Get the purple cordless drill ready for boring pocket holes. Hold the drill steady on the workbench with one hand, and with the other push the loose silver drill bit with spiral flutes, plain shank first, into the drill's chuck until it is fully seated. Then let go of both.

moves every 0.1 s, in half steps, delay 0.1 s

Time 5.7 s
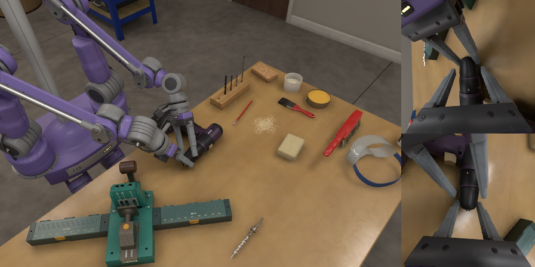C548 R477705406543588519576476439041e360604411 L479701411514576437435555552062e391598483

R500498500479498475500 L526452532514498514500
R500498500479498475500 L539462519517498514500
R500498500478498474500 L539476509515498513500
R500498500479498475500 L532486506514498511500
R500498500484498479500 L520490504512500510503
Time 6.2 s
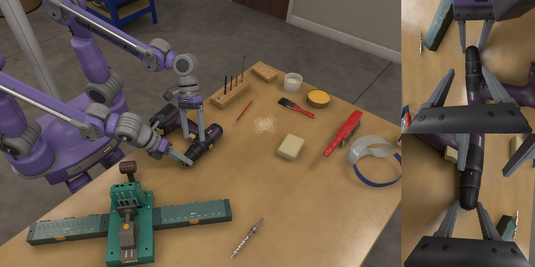C548 R477705405564577502566447447041e353601413 L486690419505585448428539557068e391598482

R499498502492498488500
hold
R499500502498500499500 L499500502
hold
hold
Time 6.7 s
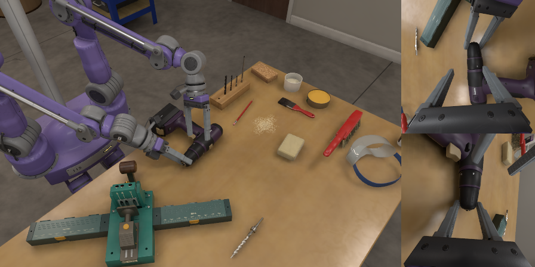C548 R477705405571570497560437451041e352601413 L488688419501588453426533559071e395598480

hold
R499500502500500500510 L508500509
R497498500500500500507 L515500523
R487490497 L525502539500498500500
R476478491500500503500 L536502553
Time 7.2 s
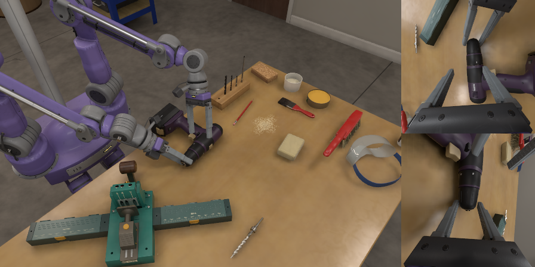C548 R477704405572569497560436452050e352601413 L490688423501588453426533559071e396598480

R483464468499504507500 L543502564
R502456447499510514500 L548508568
R531458435497514519500 L542532553
R556466427497516519497 L530556530502500501497
R567478423497516519500 L515562510
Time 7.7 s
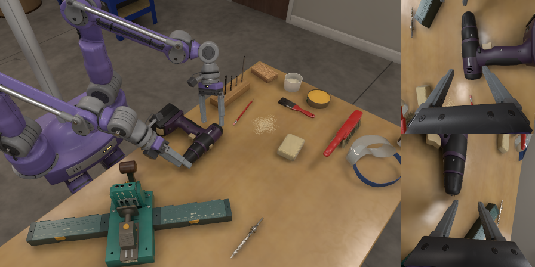C548 R478694393563577491563442448045e347600413 L501693438502588453426533559071e404599477

R568488421497516519493 L505554497
R566500420496516520500 L501538493500500500497
R568508421496516520492 L499522494
R571510421496518517500 L500512497
R569510420496516517493 L500506500500500500460
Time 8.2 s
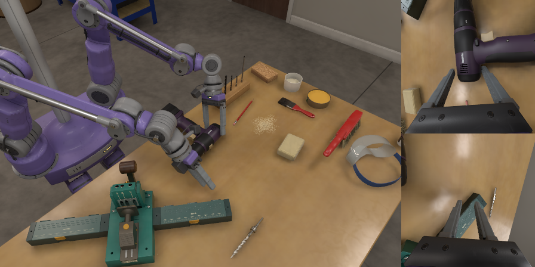C548 R498693371545587480564453439030e370608408 L503704438501588453426532559066e412601476

R568510421497514516500 L500502500500500500460
R567510426497512513500 L502498501500498500460
R562510435496506507500 L502498504500496500490
R552508447499502502500 L505498509500494500490
R536504463 L507498516500490500490
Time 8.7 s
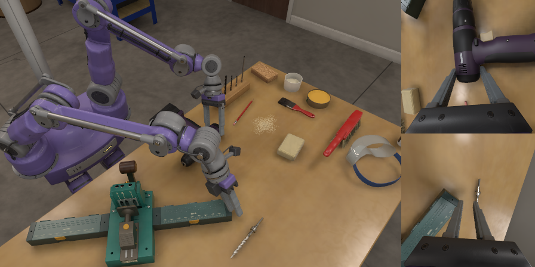C548 R515696352532591475563460434023e395631400 L503705438502588453425532558056e412601475

R522502477 L508498525500486500500
R512500489 L507498526501484498500
L505498525501484498500
R501500498 L505500519500488500500
L504500514500492500500
